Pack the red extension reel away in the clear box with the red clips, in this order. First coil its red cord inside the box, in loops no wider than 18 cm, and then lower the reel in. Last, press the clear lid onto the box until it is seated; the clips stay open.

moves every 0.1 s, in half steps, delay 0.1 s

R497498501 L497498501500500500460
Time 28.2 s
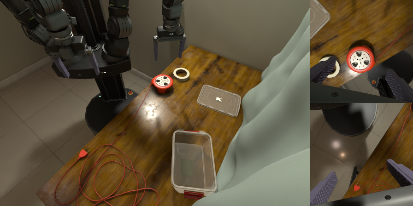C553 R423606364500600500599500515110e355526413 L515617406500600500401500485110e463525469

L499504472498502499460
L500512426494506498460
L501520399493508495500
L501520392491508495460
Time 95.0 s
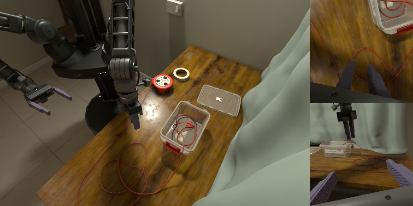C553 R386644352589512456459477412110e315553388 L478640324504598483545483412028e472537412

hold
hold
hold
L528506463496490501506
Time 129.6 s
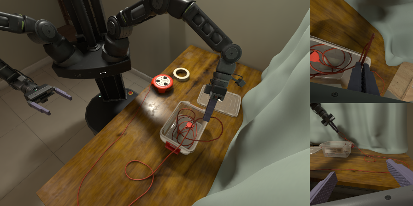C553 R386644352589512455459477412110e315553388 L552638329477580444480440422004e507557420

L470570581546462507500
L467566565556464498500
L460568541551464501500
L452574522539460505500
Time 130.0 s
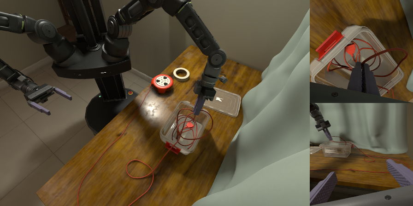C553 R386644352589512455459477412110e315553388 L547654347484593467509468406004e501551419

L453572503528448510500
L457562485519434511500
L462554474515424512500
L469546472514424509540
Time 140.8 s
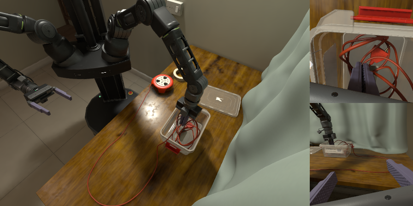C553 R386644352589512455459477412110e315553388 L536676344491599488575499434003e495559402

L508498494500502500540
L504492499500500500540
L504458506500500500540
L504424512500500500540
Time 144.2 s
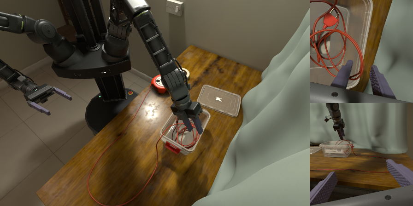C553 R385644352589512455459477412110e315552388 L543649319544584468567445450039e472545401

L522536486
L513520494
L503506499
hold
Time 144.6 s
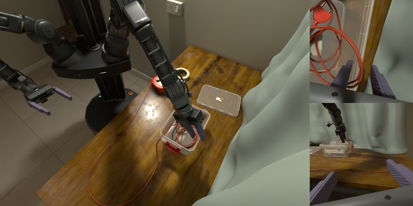C553 R386644352589512455459477412110e315552388 L547655316546582466566443452039e473552395

L499498502500500500461
hold
hold
hold
hold
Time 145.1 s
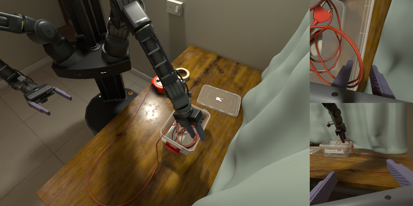C553 R385644352589512455459477412110e315553388 L547655316546582467566443452029e473552395

hold
hold
hold
hold
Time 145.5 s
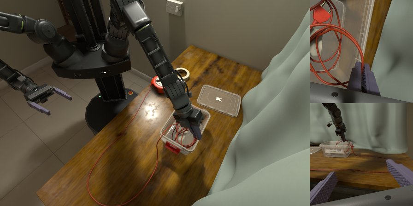C553 R385644352589512455459477412110e315553388 L547655316546582467566443452004e473552395

hold
hold
hold
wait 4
L491506514504500506500
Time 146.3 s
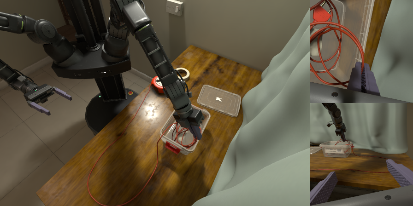C553 R385644352589512455459477412110e315553388 L547655316546582467566443452004e473552395

L483516524510500514500e533498516
L486530527514500520500e548510514
L495540526517500523500e551526505
L496546524515500524500e547534499
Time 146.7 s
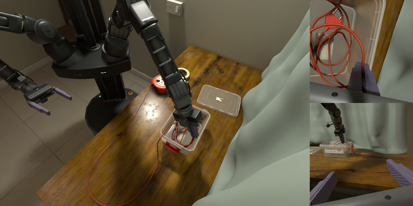C553 R385644352589512455459477412110e315553388 L545660320537589474572454448004e478552397

L499544521514502522500
L500542519512502519500
L503540516511500517500
L503540516510500514500
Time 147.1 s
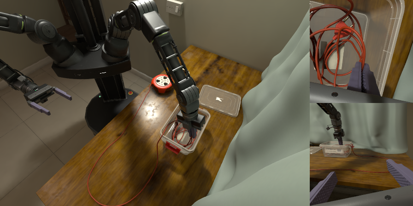C553 R386644352589512455459477412110e315553388 L545671324521597485578474443004e489563395

L504534514509500511500
L501520509506500508500
L501506504501500503522
L496498505
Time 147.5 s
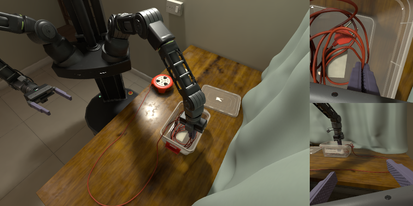C553 R386644352589512455459477412110e315553388 L545677326515598489579481442004e492568394

L494496504
hold
hold
hold
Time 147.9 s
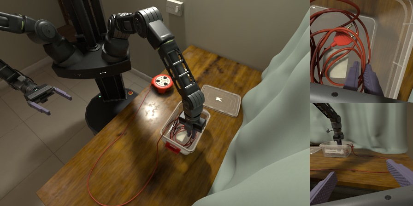C553 R386644352589512455459477412110e315553388 L545676327516598489579481442017e492567394

L499492504
L494460506
L489424509
L483408511
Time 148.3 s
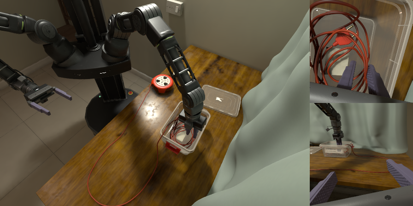C553 R386644351589512455459477412110e315553388 L544671327516598489579481442026e491565396

L484410516
L478418522502504501500
L470430532501508503500
L461444550503514503500
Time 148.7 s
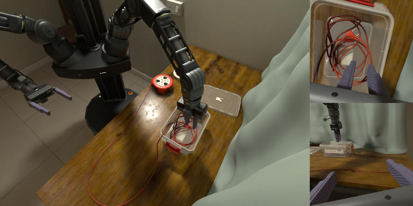C553 R386644352589512455459477412110e315553388 L539652331515598488578481440026e487552403

L452456564505520504500
L447462568505522504500
L444466570503522503500
L446466570503524503500
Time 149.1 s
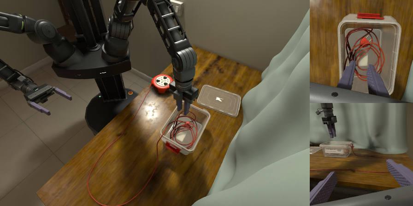C553 R386644352589512456459477412110e315553388 L529643344512599488569483429026e484540416

L450468565505522504500
L469480542503514503500
hold
hold
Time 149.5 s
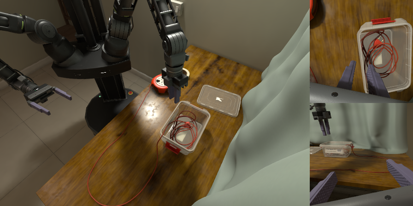C553 R385644352589512455459477412110e315553388 L521637355509599488559485421026e482532431

hold
L499498502
hold
L491502478499494502508
L475510432497486503500
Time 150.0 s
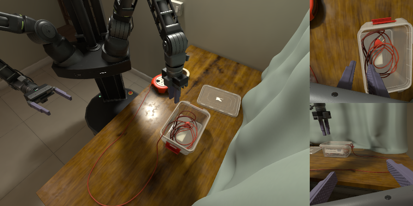C553 R386644352589512455459477412110e315553388 L521638355508599489559486421026e482532431

L464516403495482502500
L460516395493480502500
L460516395492478504500
L460516395492478504500
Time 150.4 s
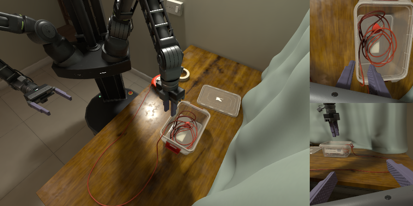C553 R386644351589512455459477412110e315553388 L514641336508599487569485429034e480537416

L461516393490480503500
L461516393490480503500e486556430
L462520396490480505500
L465530399489480509500
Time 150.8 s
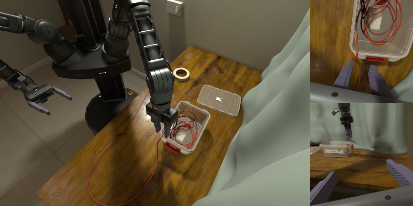C553 R385644352589512455459477412110e315553388 L504645310507598483581485444034e475552396

L463542405481484517500
L464558409471490524500
L466568410464492530500
L466578410463492534500
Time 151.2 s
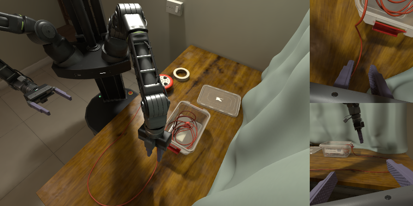C553 R385644351589512455459477412110e315552388 L497654291498596471588488454034e476563389

L471580420466494531500
L479578440470494526500
L487570464479496518500
L496562486
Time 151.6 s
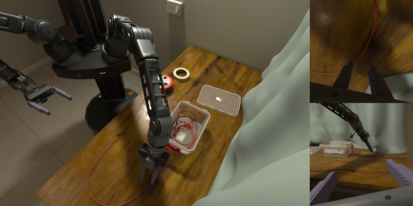C553 R385644351589512455459477412110e315552388 L490672274479584450592499460034e484582384

L501542498496500501466
L501518503
hold
hold
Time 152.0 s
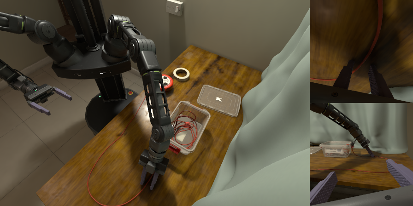C553 R385644352589512455459477412110e315552388 L490681272477581447592500460034e485590383

hold
hold
hold
hold
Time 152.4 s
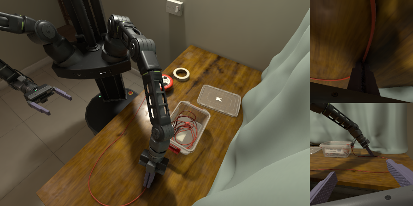C553 R385644352589512455459477412110e315553388 L490681272477581446592500460004e486590383

hold
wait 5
L504458512505510480500
L510414520509520461500
L514392526514522454500
